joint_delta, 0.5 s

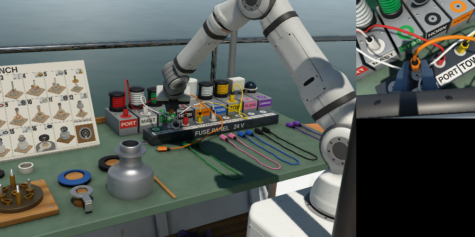R joints -18 37 100 -78 30 -70, 727 104 964, 64 -30 -70, -42 -91 0, 16. Torso joints 497. Camera -517 771 1429, 82 -46 -34, -48 -88 3

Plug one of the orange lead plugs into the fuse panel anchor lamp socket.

R500499501500499501484
